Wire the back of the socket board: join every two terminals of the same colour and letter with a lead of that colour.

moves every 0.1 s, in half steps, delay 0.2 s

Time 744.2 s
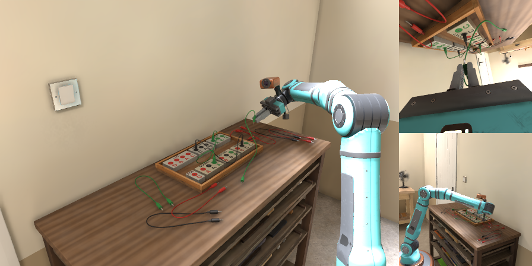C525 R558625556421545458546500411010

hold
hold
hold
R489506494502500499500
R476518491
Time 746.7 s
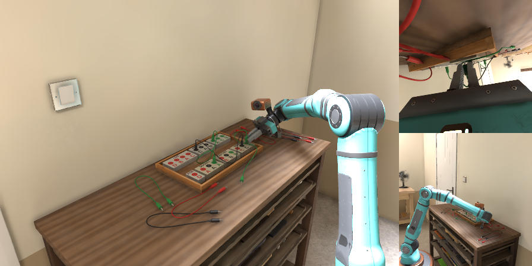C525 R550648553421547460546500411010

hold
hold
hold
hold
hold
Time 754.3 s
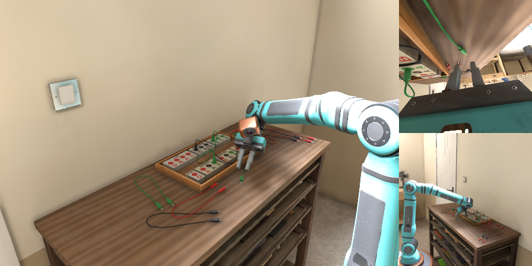C525 R537647490468571438589500454023

R502544499488500507500
R500548500486500508500
R502540499488500507500
R502530499491500504500
hold
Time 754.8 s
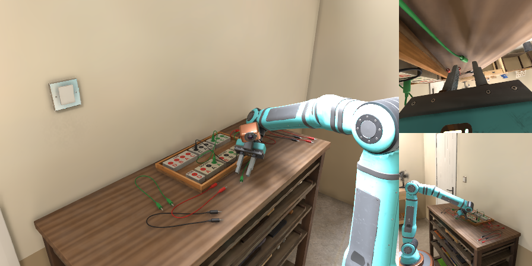C525 R537656490465564432589500454031

R501506497498500501500
hold
hold
hold
R499498498500500500468
hold
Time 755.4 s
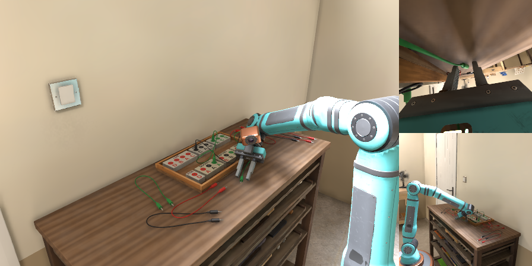C525 R537657490464563431589500454031

hold
hold
R502494499
R501478502504500500500
R500452504509504500500
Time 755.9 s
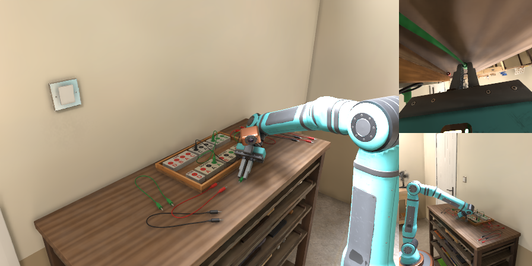C525 R537657490464563431589500454010

R499412518512516493500
R497378532511532484500
R495362544502550471500
R494364551493562464500
R495376553483570457500
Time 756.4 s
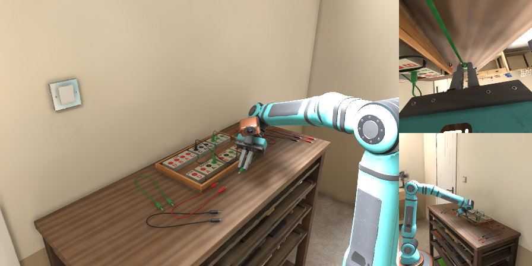C525 R537642494461569439583498444010

R495390553479574457500
R495404553475576457500
R495414553473576459500
R495422553470576461500
R495428553470576461500
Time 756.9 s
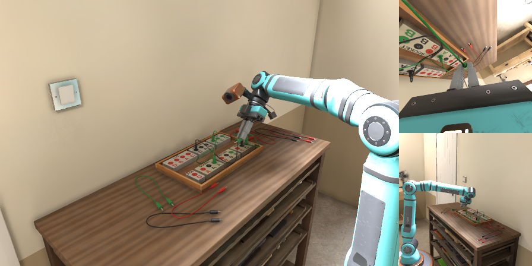C525 R536618505456576452540468414010

R495434554468576462500
R494438557467576464500
R493444560465576465500
R494446561466576467500
R493456564463576466500
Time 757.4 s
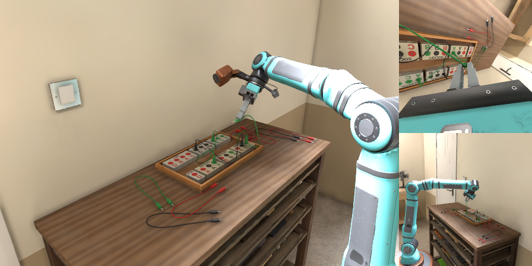C525 R534604517453578459478445420010

R495464568463576466500
R493478573460576467500
R492488576460574467500
R492502578458572468500
R492514578457572466500
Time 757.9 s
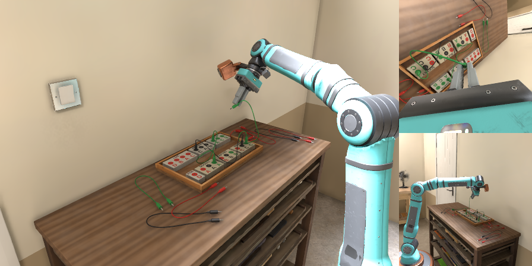C525 R533596532451580464429440463010

R492526578455572467500
R492534578453570468500
R493544579453570466500
R493552584453568466500
R492566591453566466500
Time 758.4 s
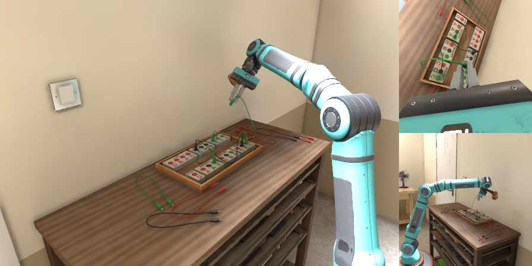C525 R531601549452579463413458524010

R490574598455562467500
R491578595462550473500
R491572585472534480500
R494556557484520487500
R495540535491510493500
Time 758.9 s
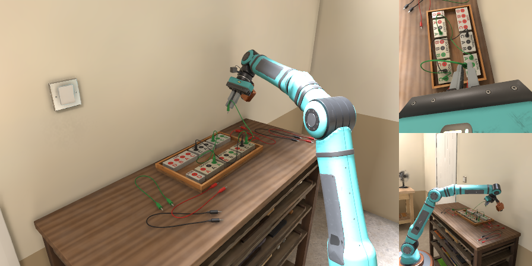C525 R529616569453578459428493569010

R499520513
hold
hold
hold
hold
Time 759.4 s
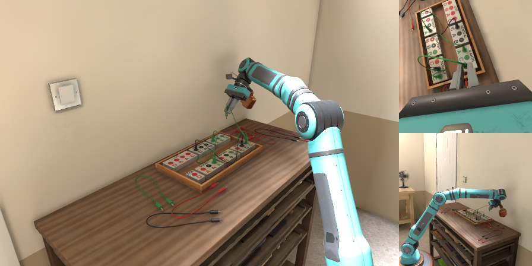C525 R529623576453577457433500574010

R487504486
R473510473
R451524454
R441538445501500502500
R448562451
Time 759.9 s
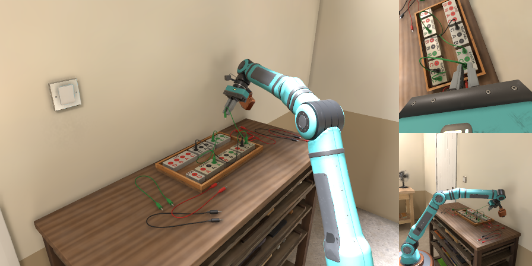C525 R524626571453577457433500574010

R467578464
R484580483
R494566492
R498544496
R501528497
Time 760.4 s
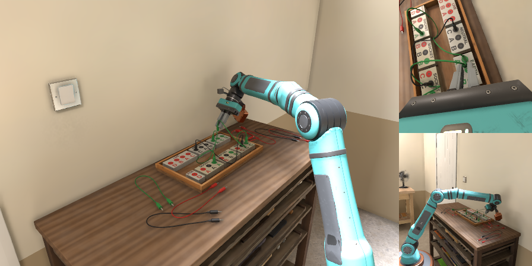C525 R518640566453577457433500574010

R501518497
R501516497
R501518497
R499524498
R498526496
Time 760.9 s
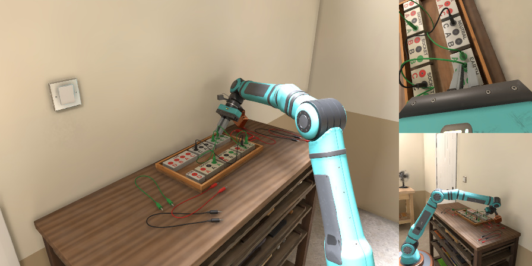C525 R518645566452577457433499574010

R498526496
R498526496
hold
R498512496
R498506496
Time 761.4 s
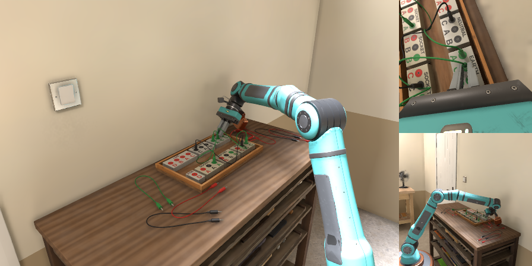C525 R518647566451576457433499574010

R498502496
R498500496
hold
hold
R501496497500500500500
hold
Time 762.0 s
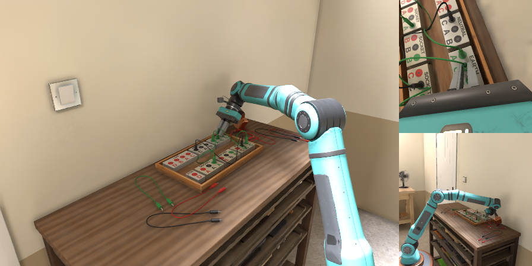C525 R518647566452577457433499574010

hold
hold
R498496496500500500510
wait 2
R501498497
R504492500
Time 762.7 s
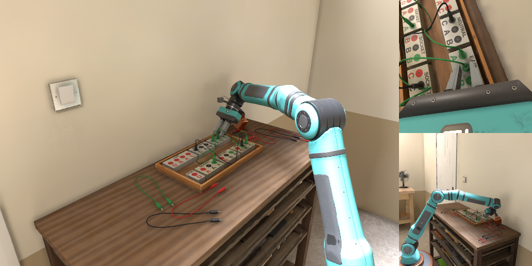C525 R518647566452576457433499574020

R510476509501500497500
R522448516
R542412525504504494500
R564390516506508493500
R585388480507512491500
R607412445507514491500
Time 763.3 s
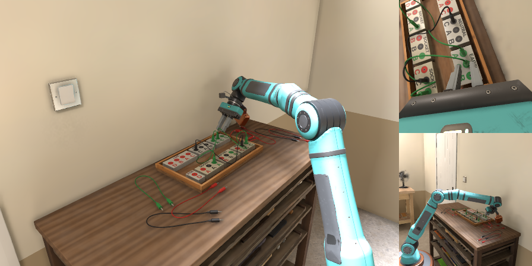C525 R524635570454578459434500575020

R624452424507510491500
R629496431505506491500
R612538451504502494500
R580558469
R542558482
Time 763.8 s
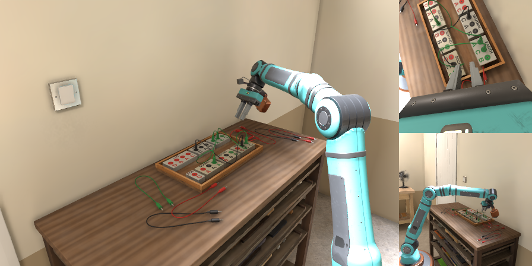C525 R549627558455583466440500580020

R514542487
R500520491
hold
hold
hold
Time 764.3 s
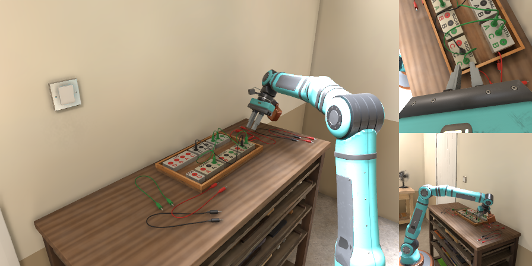C525 R554635556456583466439500580020

R496506495
R492516492
R488530488
R485538485
R485542485
